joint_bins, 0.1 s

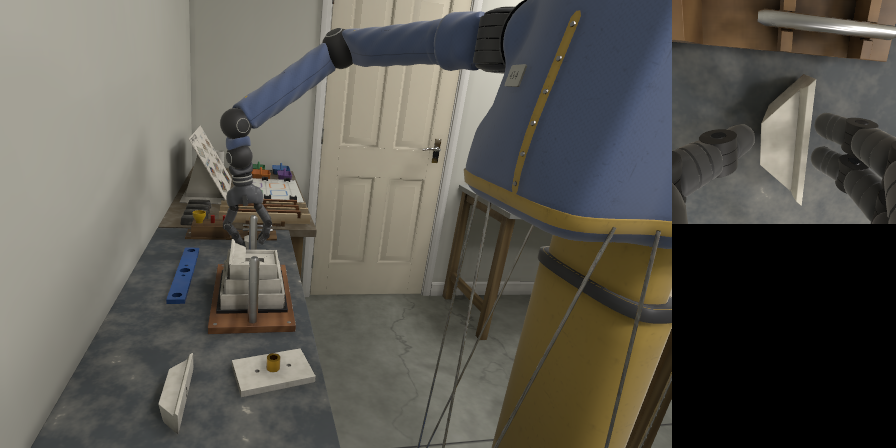R joints 90 63 -124 92 -63 2 -61, 633 -581 38, -14 0 -99, -99 -1 14, 47, tips 0 -35 177, 15 34 178, -15 34 178. Torso joints 896. Camera 671 725 551, -22 -92 -33, -97 20 9

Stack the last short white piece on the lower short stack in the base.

128 128 128 128 128 128 128 79 128 128 128 128 128 128 128 128 128 128
